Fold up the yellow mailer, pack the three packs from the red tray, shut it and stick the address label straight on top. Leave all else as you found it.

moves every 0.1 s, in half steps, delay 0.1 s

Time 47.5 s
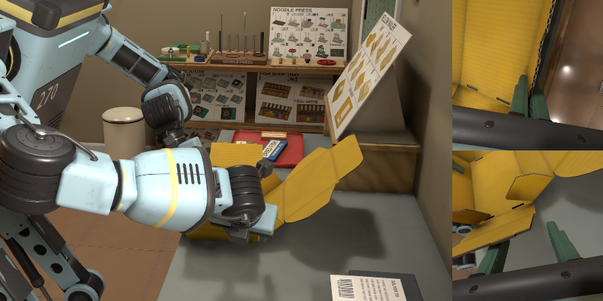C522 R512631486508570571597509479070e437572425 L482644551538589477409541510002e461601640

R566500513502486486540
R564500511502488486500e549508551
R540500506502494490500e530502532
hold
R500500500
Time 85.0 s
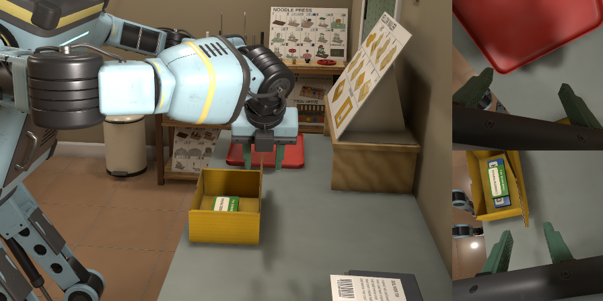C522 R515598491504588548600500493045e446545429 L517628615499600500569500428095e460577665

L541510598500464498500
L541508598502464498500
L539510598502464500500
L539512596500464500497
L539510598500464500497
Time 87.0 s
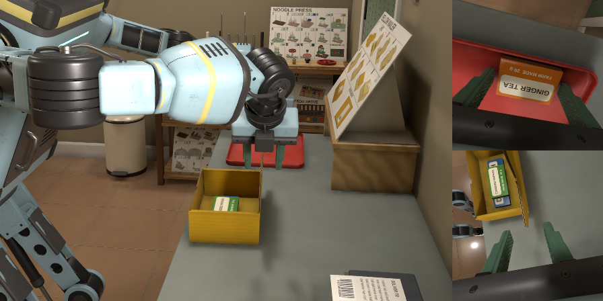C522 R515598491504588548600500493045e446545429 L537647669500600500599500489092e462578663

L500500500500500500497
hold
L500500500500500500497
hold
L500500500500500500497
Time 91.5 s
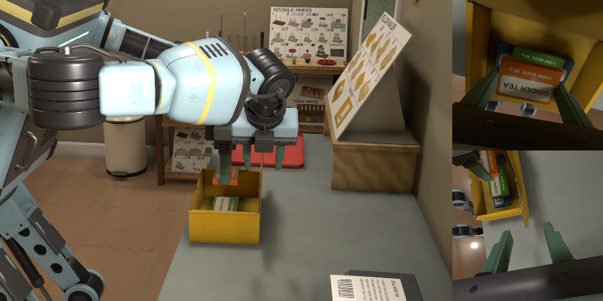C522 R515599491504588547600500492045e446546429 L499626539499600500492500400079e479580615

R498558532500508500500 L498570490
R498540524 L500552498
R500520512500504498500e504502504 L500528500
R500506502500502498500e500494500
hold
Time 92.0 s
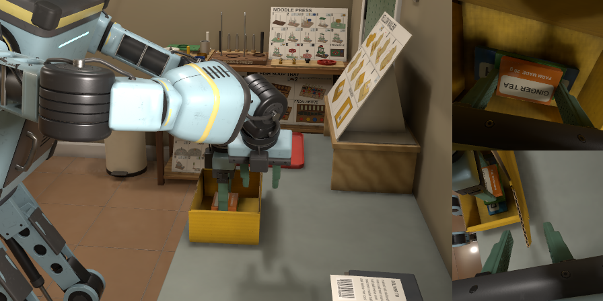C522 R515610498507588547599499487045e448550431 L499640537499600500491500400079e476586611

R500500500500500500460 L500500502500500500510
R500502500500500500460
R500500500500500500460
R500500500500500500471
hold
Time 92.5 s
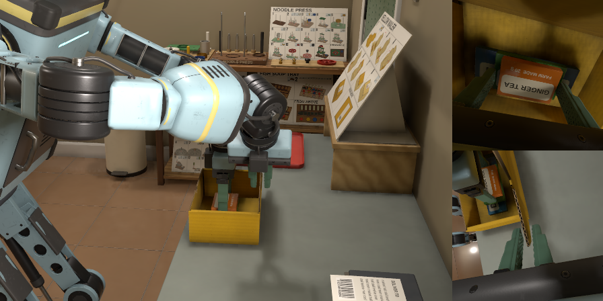C522 R515610498507588547599499487008e448550431 L499640537499600500491500400089e476586611

hold
L500494500
L500462500
L500428500e516464502
L502414500e520454500
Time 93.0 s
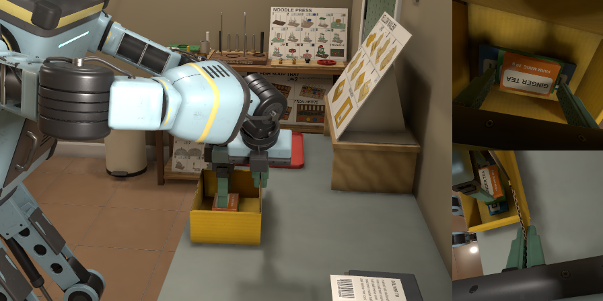C522 R515610498506588547599500487002e448550431 L499632537500600499491499400089e478583611

L502418500
L500450500502500500500
L498482500
hold
hold
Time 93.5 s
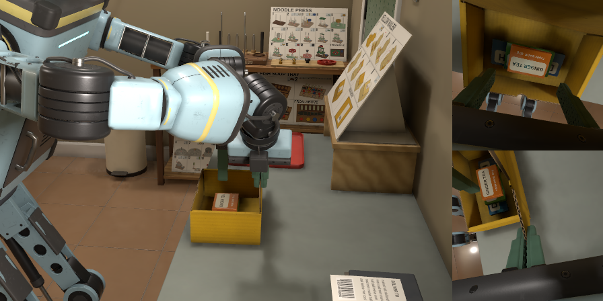C522 R515610498507588547599500487002e448550431 L499620537500600500491500400089e480577611

L502486498496514496460
L502470498492528494460
L502464498490532492460
L500466498490532492460
L500464496492534492460
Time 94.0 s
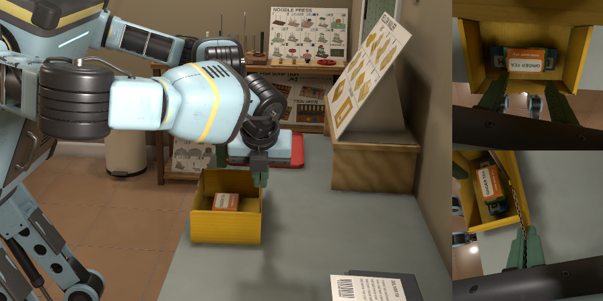C522 R515610498507588547599500487002e448550431 L499614537504600494472495404045e481575613

L500464496492534494462
L500464496490532494500
L500464498490532492500
L500464496492532492500
L500464494492532494500
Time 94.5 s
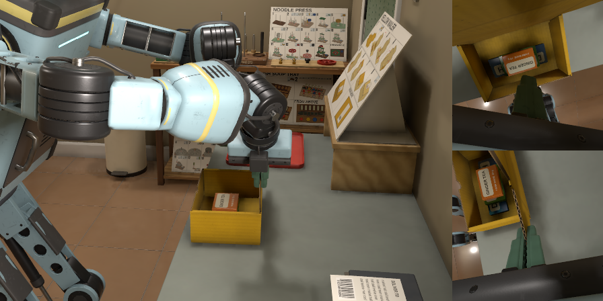C522 R515610498507588547599500487002e448550431 L499604536508598484443491418000e482571618

L502466494492532494500
L504464496490534492500
L506464494490534492500
L506466490492532492500
L508466490492532494500e504480506
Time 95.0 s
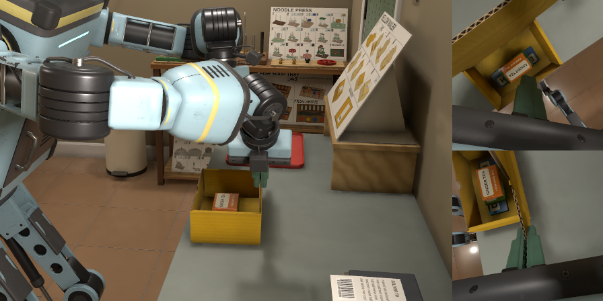C522 R515610498507588547599500487002e448550431 L500593534508596472418491444000e482567621

L508466488490532494500
L510468488490532492500
L512468488490532492500
L512468488490532492500
L512468486492532492500
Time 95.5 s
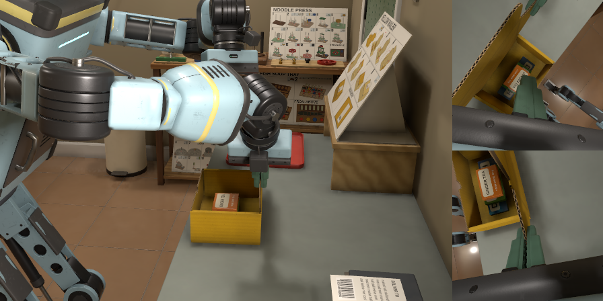C522 R515610498507588547599499487002e448550431 L503585531505592462405493470000e483563621

L512468486492532494500
L512468486490532494500
L512470486490532492500
L518470484492530492500
L544476470496518494500
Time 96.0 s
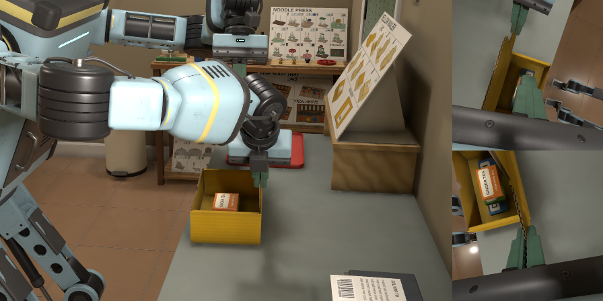C522 R515610498507588547599499487002e448550431 L506576527498589454400498501000e484561618

L572482453498506498500
L585494451
L584510459
L562540471
L534564482
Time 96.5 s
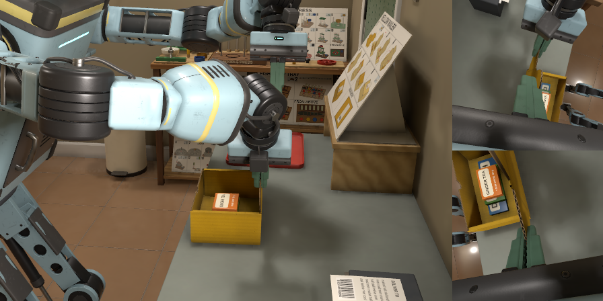C522 R515610498507588547599499487002e448550431 L525575517496588453400499507000e484553601

L490552494e500528514
L450528503
L432516507
L432524507
L440538505
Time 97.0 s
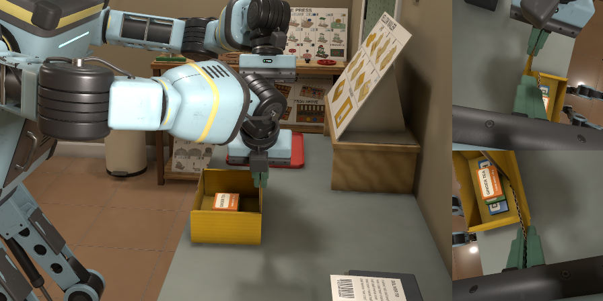C522 R515610498507588547599499487002e448550431 L517585516498588453400501506000e483560605

L450556505
L462566502500502496500
L474566502500502486500
L490560500500500476500
L510554498500500468500
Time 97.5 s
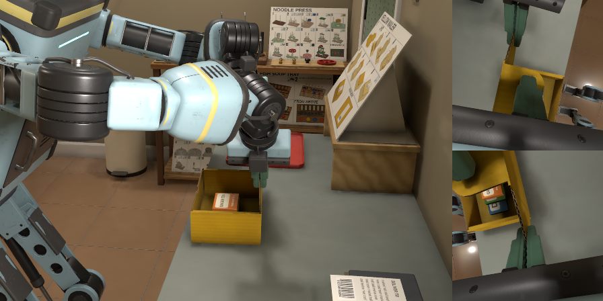C522 R515610498507588547599498488002e448550431 L507597516505587452401510506000e482571613

L530548498500500466500
L540538498500500468500
L530524498500500480500
L508508502e500496504
L466488510500500504500
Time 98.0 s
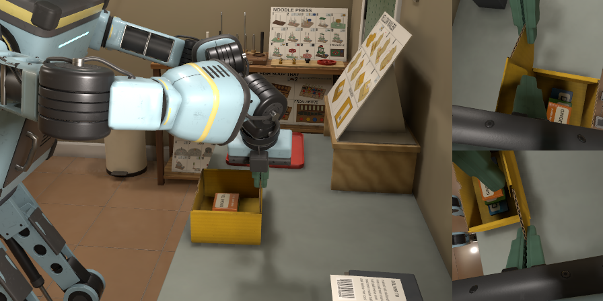C522 R515610498507588547599500487002e448550431 L513606516527583451406534506000e480576616

L434466521502500510500
L438442531502500512500
L462424538502500512500
L485432558502500512500
L501450580502500512500
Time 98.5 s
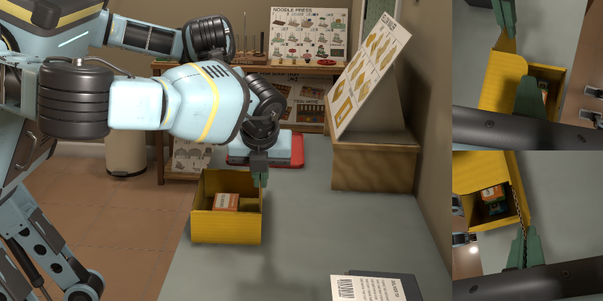C522 R515610498507588547599499487002e448550431 L500592523520585451404526507000e481571622

L511472594502500512500
L515486600502500512540
L517494602502500512540e477492582
L521498598502502512540
L533506592500502512530
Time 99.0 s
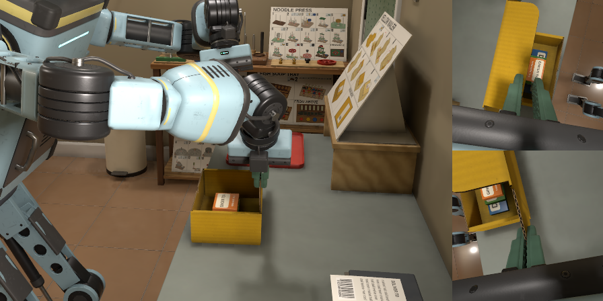C522 R515610497507588547599499487002e448550431 L503586550511587452402516507022e477568642

L545520586502500512500
L555532577502500512500
L561538569502500512500
L563540567502500510500
L559538563502500510500
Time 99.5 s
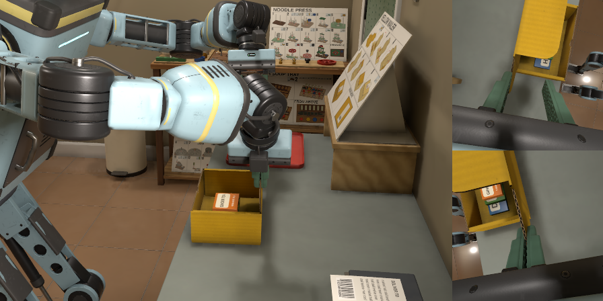C522 R515610498507588547599499487002e448550431 L517593572500588453400504508045e471569654

L536522540500500506500
L512506512
hold
hold
hold
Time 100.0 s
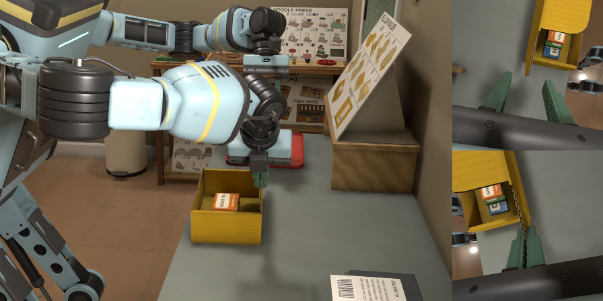C522 R515610498507588547599499487002e448550431 L523597579497588453400501508045e470570655

L498532482500496500500
L496560464500494500500
R500500500 L494560464500494500500e500522488
L498540476
L498522490500498498500
